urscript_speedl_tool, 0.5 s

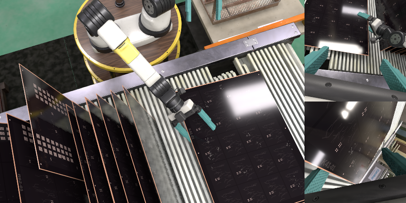R 143 1334 452, 64 51 -57, 71 -68 20, 110. L 154 1095 845, 1 68 -73, -97 -19 -18, 110. Camera 2393, -4 91 41, 100 4 0

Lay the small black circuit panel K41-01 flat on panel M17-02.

speedl(in_tool([0.018, -0.019, 0.025, 0.31, 0.01, -0.32]), a=5) # right
rq_move(0) # right
speedl(in_tool([0.000, -0.002, 0.000, 0.00, 0.00, 0.00]), a=5) # left
rq_move(0) # left
